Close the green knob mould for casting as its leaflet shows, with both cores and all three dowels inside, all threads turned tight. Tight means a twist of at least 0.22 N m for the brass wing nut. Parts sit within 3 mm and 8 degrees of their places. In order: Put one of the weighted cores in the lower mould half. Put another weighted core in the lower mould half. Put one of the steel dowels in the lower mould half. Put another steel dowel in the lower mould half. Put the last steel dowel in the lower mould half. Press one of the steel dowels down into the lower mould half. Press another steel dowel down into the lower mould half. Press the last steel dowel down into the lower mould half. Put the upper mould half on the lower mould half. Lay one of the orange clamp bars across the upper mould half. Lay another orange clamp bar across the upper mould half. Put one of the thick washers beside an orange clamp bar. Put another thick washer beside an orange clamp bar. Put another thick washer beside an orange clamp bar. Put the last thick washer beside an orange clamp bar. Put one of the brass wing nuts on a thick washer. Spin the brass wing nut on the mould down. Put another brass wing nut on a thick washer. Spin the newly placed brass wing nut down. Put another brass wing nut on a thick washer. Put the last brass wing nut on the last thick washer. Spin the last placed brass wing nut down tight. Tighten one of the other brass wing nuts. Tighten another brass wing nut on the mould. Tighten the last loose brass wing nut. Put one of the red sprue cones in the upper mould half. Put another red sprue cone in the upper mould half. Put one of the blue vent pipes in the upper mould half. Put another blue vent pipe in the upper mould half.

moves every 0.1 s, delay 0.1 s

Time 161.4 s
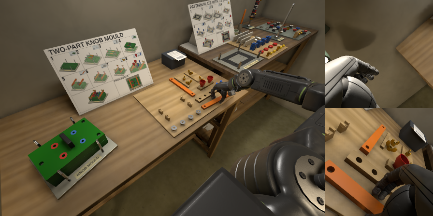C546 R569631391500600500446500584029t513517605i520559606m505559605r492534556l482533550e604563305 L367551261500600500561500421080t513510603i518411604m503410605r489410602l476412586e397518169 E462546

R500500499t500505500i500494500m500494500
Rt500506500i500494500m500494500
Rt500501500i500500499m500494500
Rt501506499i500496499m500498499
Rt501514496i499493498m500495497r500500498l500500499
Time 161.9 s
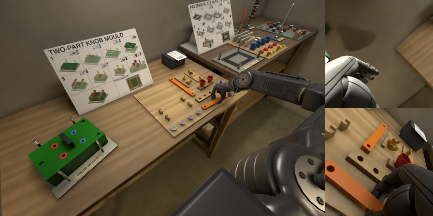C546 R569632391500600500446500584020t512521605i520553606m505553606r492534556l482533550e604563305 L367551261500600500561500421080t513510603i518411604m503410605r489410602l476412586e397518169 E462546

Rt502521493i498490497m499492496l501500498
Rt502521493i498490497m499491496r500500497
Ri498489496l501500498
R499491499500499500500r500500498l500500498
R497476498500496500500r500500498l500500498
R484465491500491500500r500500498l500500498
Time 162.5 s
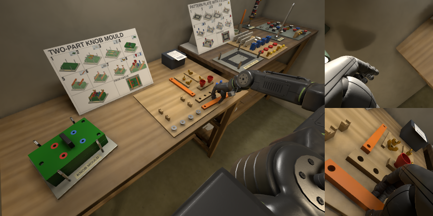C546 R569632390500600500446500584017t512523605i519552606m505553605r492534552l483533547e604563305 L367551261500600500561500421080t513510603i518411604m503410605r489410602l476412586e397518169 E462546

R465462480500485500500
R446469470500480500500r500500498l500501498
R433478464500478500500e499500502
R428485462500477500500e496500507
R425489461500477500500r499501498l500501499
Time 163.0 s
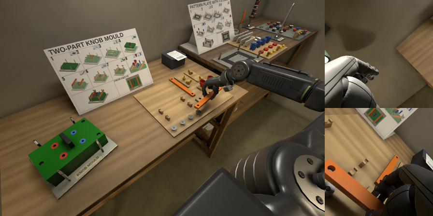C546 R551619381500600500427500569017t513523605i519552606m505553605r492534549l482534544e606562303 L367551261500600500561500421080t513510603i518411604m503410605r489410602l476412586e397518169 E462546

R425490460500477501500
R425492459500477501500
R425492459499477501500
R425492459499477500500
R425491460499477500500t501520493r500501499
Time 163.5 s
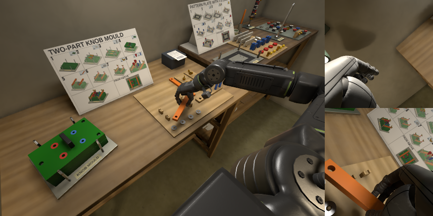C546 R523615367500600501411500545017t513523605i519552606m505553605r491534548l482535543e601560311 L367551261500600500561500421080t513510603i518411604m503410605r489410602l476412586e397518169 E462546

R425491460500477501500
R425491460500477501500e454484541
R425491459500477501500e448482540
R425491459499477501500e441480539
R426491459499477501500
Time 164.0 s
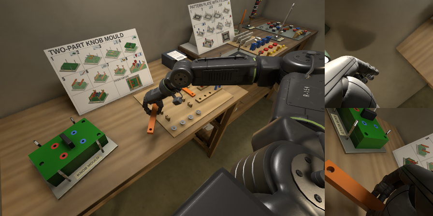C546 R489612350501600501401500510017t512523604i519552606m505553605r491535547l482535543e585554328 L367551261500600500561500421080t513510603i518411604m503410605r489410602l476412586e397518169 E462546

R426491459499477500500
R426491460500477501500
R426491459500477501500e422491520
R425491459500477501500e418493513
R425491459500477501500e418499507
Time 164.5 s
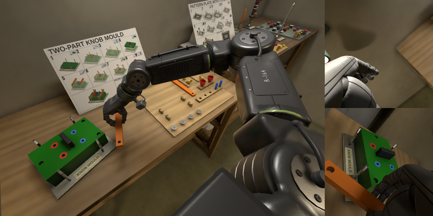C546 R458608334501600500403501477017t512523604i519552606m505553605r491535547l482535543e556548340 L368551261500600500561500421080t513510603i518411604m503410605r489410602l476412586e397518169 E462546

R425492459500477501500e417505500
R426491460500477501500e416507492
R426491460500477501500e415509484
R429493461500477501500e420515478
R435497464500477501500e424518472
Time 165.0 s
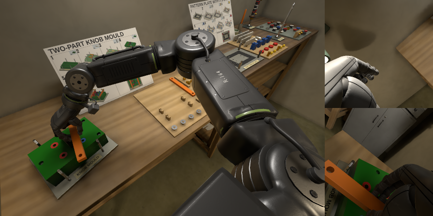C546 R430605320501600501414501449017t511523604i519552606m505553605r491535547l482535543e522548340 L368551261500600500561500421080t513510603i518411604m503410605r489410602l476412586e397518169 E462546

R447506470500477501500t503519494r500501500e436522470
R463515479500477501500e448524471
R478517487500481501500
hold
R498505497
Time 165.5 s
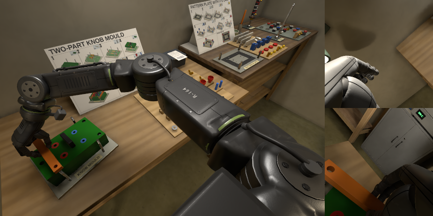C546 R409609309501600501437501423017t512523604i519552606m505553605r492536547l482535543e496557330 L368551261500600500561500421080t513510603i518411604m503410605r489410602l476412586e398518169 E462546

R501500499500499501500
hold
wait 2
R502500500499501500500
R502502500497501500500
R502504500
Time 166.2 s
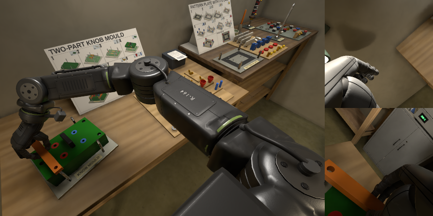C546 R408610308500600500438500421017t512523605i519552606m505553605r492536547l482535543e495558328 L368551261500600500561500421080t513510603i518411604m503410605r489410602l476412586e398518169 E462546

R502505500
R501506499
R501506499
R501506499
R502506500
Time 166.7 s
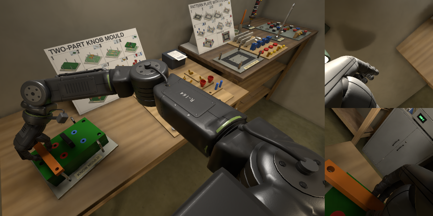C546 R408612308500600498438498422017t512523605i519552606m505553605r492536547l482535543e495561328 L368551261500600500561500421080t513510603i518411604m503410605r489410602l476412586e398518169 E462546

R502506500
R502507500
R501506500
R501506500
R501506499
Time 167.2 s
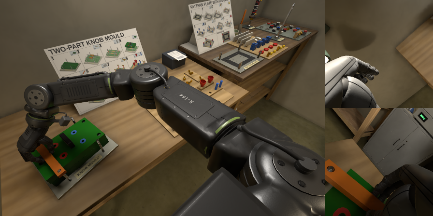C546 R409616308500600498438498422017t512523605i519552606m505553605r492536547l482535543e494563328 L368551261500600500561500421080t513510603i518411604m503410605r489410602l476412586e398518169 E462546

R502505499
R502503499
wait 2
Rt502512497i500494498m500494497
Rt500502500i500499500m500499500
Rt500499500i500501500m500501500
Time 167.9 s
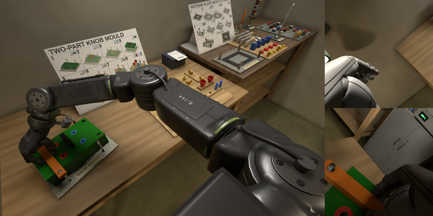C546 R408617308500600498438498422019t512522605i520553606m505553606r492536547l482535543e494564328 L368551261500600500561500421080t513510603i518411604m503410605r489410602l476412586e397518169 E462546

Rt500498500i499501500m500501500
R502498500t500498500i500502500m500502500
R502493500500501500500t500497500i500502500m500503500
R502477500500503500500t500493500i500508500m500508500r500500501l500500501e501485503
R504460502500507500500i500508500r500497503l500499503e506474507
R513448512500518500500t501497500r500498505l501498503e525463517
R526448523500529500500r500499503l500499504e542456524
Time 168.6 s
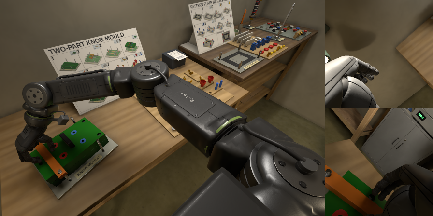C546 R409611308500600498435499424032t512516605i519561606m505561606r492535548l482534544e495559329 L368551261500600500561500421080t513510603i518411604m503410605r489410602l476412586e398518169 E462546

R541464536500537500500r500500502
R551484545500540500500r500500502l500500503
R557499551500540500500
R558506552500540500500r500500502e566476513
R558508552500540500500r500500502e562478507
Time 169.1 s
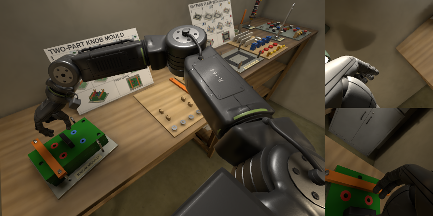C546 R424599323499600499407499463035t513515605i519563606m505562606r492534553l482533549e519544339 L368551261500600500561500421080t513510603i518411604m503410605r489410602l476412586e397518169 E462546

R558509552500541500500l500500501e557480502
R558509552500541500500e553486499
R558509552500541499500r500500501e549494498
R558509553500541499500e546501497
R558509553500541499500e546512497
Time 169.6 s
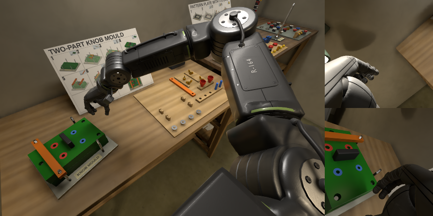C546 R448602345498600500402498521035t513515605i519563606m505562606r492534555l482533550e543537340 L368551261500600500561500421080t513510603i518411604m503410605r489410602l476412586e397518169 E462546

R558509553500541499500e543516496
R558509554500541499500
R558510554500541499500
R558510554501542498500
R558510554501542498500e519508495
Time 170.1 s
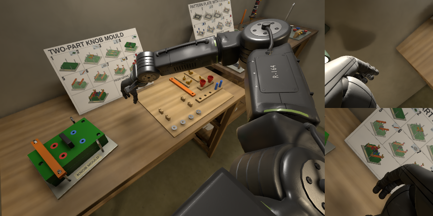C546 R472606367498600499431499572035t513515605i519563606m505562606r492534556l482533550e561542338 L368551261500600500561500421080t513510603i518411604m503410605r489410602l476412586e397518169 E462546

R558509554501542498500e511506497
R558509554500541499500e509510498
R558509554500541499500e505513500
R558510554500542499500e499512502
R558509554500542498500e492508504
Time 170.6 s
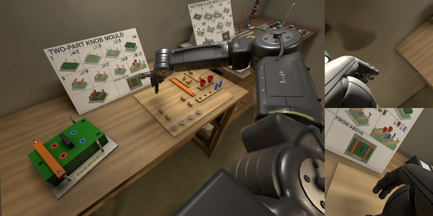C546 R496610389499600500483500598035t513515605i519563606m505563606r492534556l482533550e568547336 L368551261500600500561500421080t513510603i518411604m503410605r489410602l476412586e397518169 E462546

R558509553500542498500e486507506
R556510551500541498500e479506508
R551513546500541499500
R544517540500541499500
R532521529500542499500e455514511
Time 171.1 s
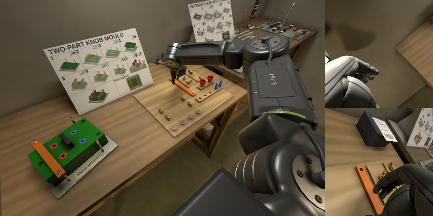C546 R519615411499600499541501591035t513515605i519563606m505563606r492534556l482533550e563550338 L368551261500600500561500421080t513510603i518411604m503410605r489410602l476412586e397518169 E462546

R520523518500540499500e450516510
R509517508501528499500
R502509502501515499500
hold
hold
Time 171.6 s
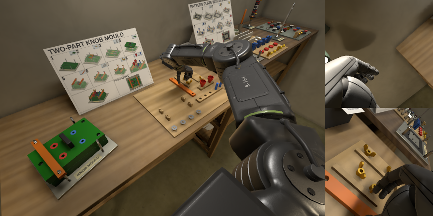C546 R529623419500600500578501562035t513515605i519563606m505563606r492534556l482533550e549555342 L368551261500600500561500421080t513510603i518411604m503410605r489410602l476412586e397518169 E462546

hold
hold
R500508499t500506500i500495500m500495500
R500515498t500506499i500496499m500497499
R500520498t500502500
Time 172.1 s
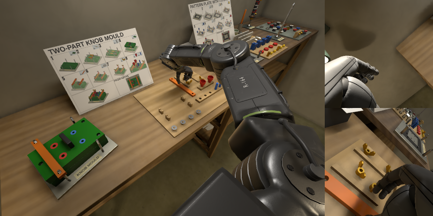C546 R528623419500600500579500561033t513516605i519562606m505561606r492534556l482533550e548555342 L368551261500600500561500421080t513510603i518411604m503410605r489410602l476412586e397518169 E462546

R500519498t500503499i500497499m500498499
R500515499500500500500t501509498i500494499m500495499r500500498l501500498
R500510499t500501500i500501500m501500500r499500500l501500500
R500505499t500506499i500498500m500497500r500500499l500500499
Rt499496501i500502501m500502501r500500501l500500501
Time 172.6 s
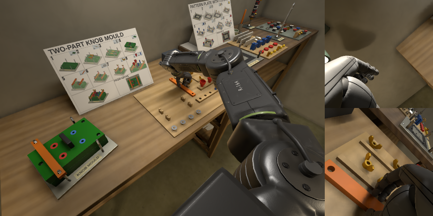C546 R528630419500600500579500561019t513524603i520556605m505556604r492534555l482533549e546560342 L368551261500600500561500421080t513510603i518411604m503410605r489410602l476412586e397518169 E462546

Rm500501501
Rt500496501
hold
Rt501500500
Rt500501500
hold
hold
R501499499
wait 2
Rt500505500i500494500m500494500
hold
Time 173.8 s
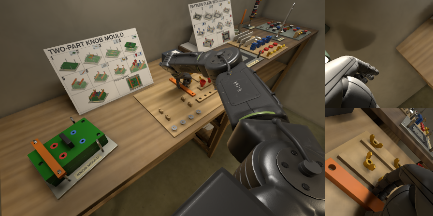C546 R528631419500600500579500561024t513521605i520558606m505558605r492534555l482533550e545560342 L368551261500600500561500421080t513510603i518411604m503410605r489410602l476412586e397518169 E462546

Rt500505500i500494500m500494500
Rt500505499i500498499m500498499
Rt501513496i499495498m500495497r500500498l500500498
R501498498500499500500t502520493i499492497m500492496
R500486498500496500500t502520493i499491497m499491496r500500497l501500498
R498472496500491500500t502520493i499489497m499490496l501501498
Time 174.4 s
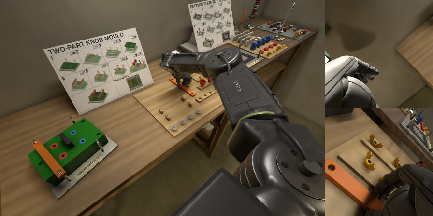C546 R528631419500600500579500561017t513524604i520554605m506554605r492534554l482533549e546560342 L368551261500600500561500421080t513510603i518411604m503410605r489410602l476412586e397518169 E462546

R488463488500480500500r500500498
R477462478500470500500r500500498l500500498e535473494
R466470468500462500500r500500498l500500498e535476492
R458478462500459500500
R454486459499458500500r500500498l500500498
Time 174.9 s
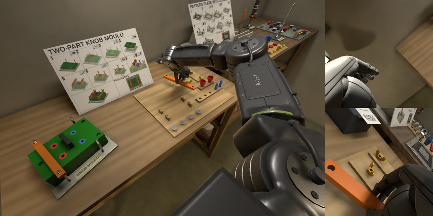C546 R522619413501600500557500582017t513525604i520554606m505554605r492534551l482534546e557551340 L368551261500600500561500421080t513510603i518411604m503410605r489410602l476412586e397518169 E462546

R452489458499458500500
R452490458499458500500
R453490457500458501500r500501499l500501499e510495496
R453491457500458501500e504494498
R453491457499458500500
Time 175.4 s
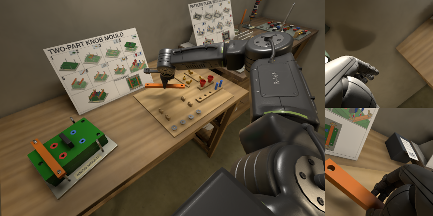C546 R502614397501600500501500600017t513525604i520554606m505554605r492534549l482534544e566548337 L368551261500600500561500421080t513510603i518411604m503410605r489410602l476412586e397518169 E462546

R452491458499458500500
R452491458499458500500r500501499l500501499
R452491458500458501500
R452491457500458501500e485493504
R453491457500458501500e479491505
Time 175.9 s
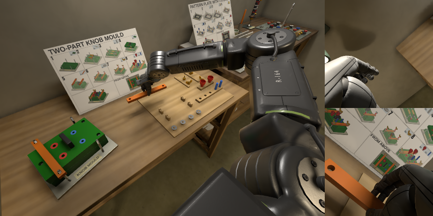C546 R482611379501600501444500583017t513525604i520554606m505554605r492535548l482535543e565546338 L368551261500600500561500421080t513510603i518411604m503410605r489410602l476412586e397518169 E462546

R452490458499458501500
R452491458499459500500
R452491458499459501500
R452491458500458501500
R452491458500458501500
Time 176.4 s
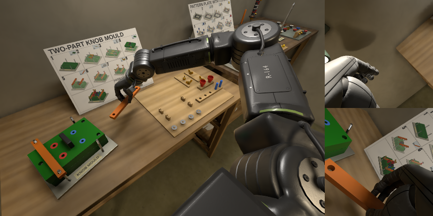C546 R462607362501600501407501537017t513525604i520554606m505554605r492535547l481535543e555543340 L368551261500600500561500421080t513510603i518411604m503410605r489410602l476412586e397518169 E462546

R452491458499458501500e456508505
R452491458499458501500
R454492459499458501500
R456494460499458501500
R461499464499459501500
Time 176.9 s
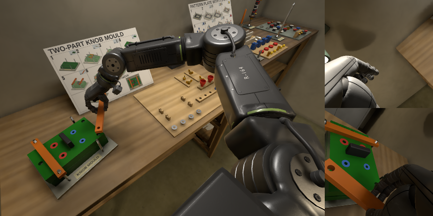C546 R444604347500600501401501483017t513525604i520554606m505554605r492535547l481535543e537546342 L368551261500600500561500421080t513510603i518411604m503410605r489410602l476412586e397518169 E462546

R467506470500459501500e445520491
R478514479500462501500
R487517487500467501500
R495514494500478501500
hold
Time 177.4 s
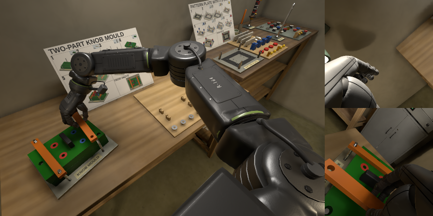C546 R429607334500600500431500428017t513525604i520554606m505554605r492535547l481535543e516555339 L368551261500600500561500421080t513510603i518411604m503410605r489410602l476412586e398518169 E462546

R502502499
hold
hold
R501499500
R501499501500500499500
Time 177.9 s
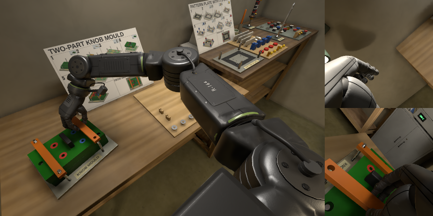C546 R429609334499600500438500421017t513525604i520554606m505554605r492535547l481535543e514557338 L368551261500600500561500421080t513510603i518411604m503410605r489410602l476412586e397518169 E462546

R501499502499500499500
R501501502498500499500
R501503501
R502505501i498488496r499501499
R502506500
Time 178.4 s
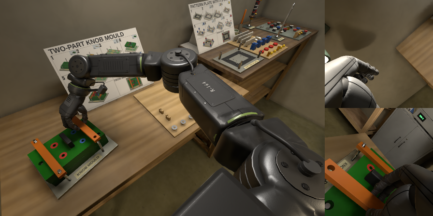C546 R429609334500600499438499421017t513525604i520554606m505554605r492535547l481535543e513558338 L368551261500600500561500421080t513510603i518411604m503410605r489410602l476412586e398518169 E462546

R502507500
R501507499
R501507499
R501506500
R502506500
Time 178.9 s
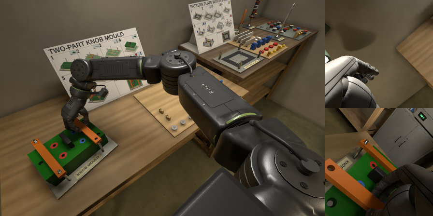C546 R429613334500600498438499421017t513525604i520554606m505554605r491536547l481536542e512560338 L368551261500600500561500421080t513510603i518411604m503410605r489410602l476412586e397518169 E462546

R502506500
R502506500
R502506500
R501506499
R501504499
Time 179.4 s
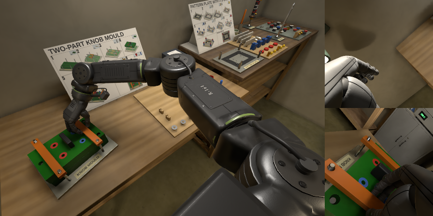C546 R429616334500600498438499421017t513525604i520554606m505554605r491536547l481536542e512561338 L368551261500600500561500421080t513510603i518411604m503410605r489410602l476412586e397518169 E462546

R501502499
hold
hold
R501499500
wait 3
Rt502519494m500491497
R502500500t501509498i499495499m500496499
R502501500t500499500i500501500m499500500
Rm500501500
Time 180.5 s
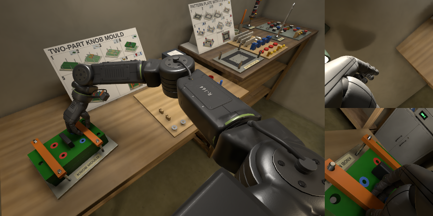C546 R429616334500600499438499421018t513524605i520554606m506554606r491536547l481536542e512562338 L368551261500600500561500421080t513510603i518411604m503410605r489410602l476412586e397518169 E462546

Rt500499500i500501500m500502500
R502498500t500498500i500502500m500502500
R502492500t500497500i500503500m500503500
R504475500500503500500t500491499i500509499m500508499r500500501l500499501
R510460501500507500500t500487500i500513500m500513500r500498505l501498503
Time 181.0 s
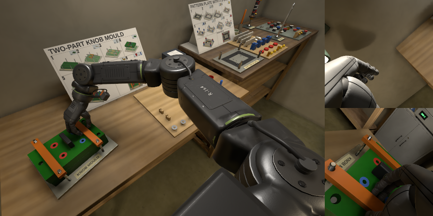C546 R429616334500600498438499422025t513520605i520558606m505558606r491536547l481535542e512562338 L368551261500600500561500421080t513510603i518411604m503410605r489410602l476412586e397518169 E462546

R532461505501515500500t500490500i500510500m500510500r500499504l501498505e544474513 Le500498502
R557474509501522500500r500499506l500499503e573476516
R577492511500527500500e591485513
R585505512499530500500r500499504l500500501e599492503
R586511512499530500500r500500502e597496493
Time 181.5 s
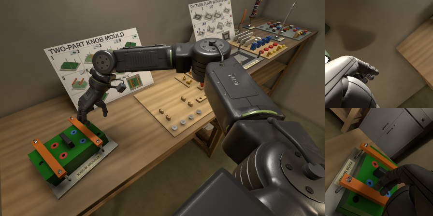C546 R447605337500600500420500440047t513509605i520569606m505569606r491534554l481533547e533553342 L368551261500600500561500421080t513510603i518411604m503410605r489410602l476412586e398518169 E462546

R586514512499530499500l501500501
R585513512499530499500l501500501
R585515512500531499500l500500501
R585515512500531499500l500500501
R584515512500530499500l500500501
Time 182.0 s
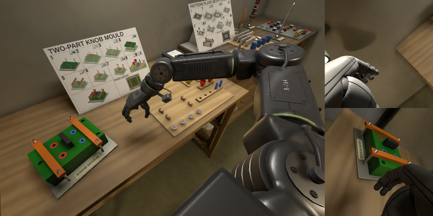C546 R482610343500600500402500481048t513509605i520569606m505569606r491534555l482533548e572553335 L368550261500600500561500421080t513510603i518411604m503410605r489410602l476412586e397518169 E462546

R578517511500530499500
R569520509500530499500
R552524507500531499500l501500501
R535525504500529499500
R518519502500520499500
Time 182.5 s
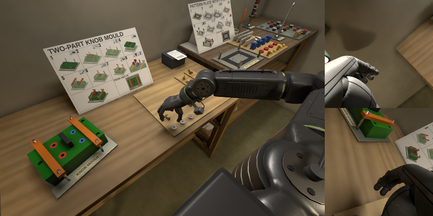C546 R510618347500600500403500525048t513509605i520569606m505569606r491534555l482533550e598558314 L367550261500600500561500421080t513510603i518411604m503410605r489410602l476412586e397518170 E462546

hold
R502503500500503500500
hold
hold
hold
R500507498t500505500i500496500m500495500
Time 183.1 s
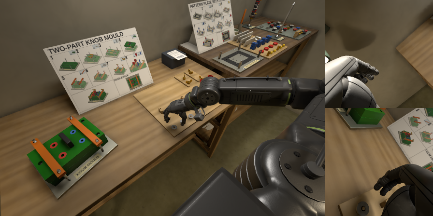C546 R514622347500600500407500538048t513509605i520569606m505569606r491534555l482533550e601559311 L367550261500600500561500421080t513510603i518411604m503410605r489410602l476412586e397518169 E462546

R499515498501501499500
R499520498t500505500i500495500m500494500
R500519499t500504500i500494500m500494500
R501515499t500504500i500494500m500494500
R501510499t500504500i500494500m500494500
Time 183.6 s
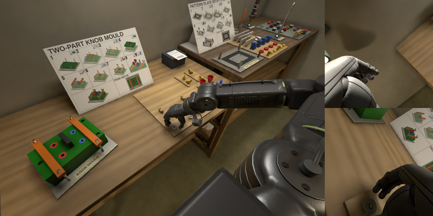C546 R513628347501600500408501538034t513515605i520562606m505561606r491534555l482533550e600559313 L367550261500600500561500421080t513510603i518411604m503410605r489410602l476412586e397518169 E462546

R500505499t500504500i500494500m500494500
R500502499500499500500t500504500i500493500m500494500
Rt500505500i500493500m500494500
Rt500505500i500493500m500494500
Rt500505500i500493500
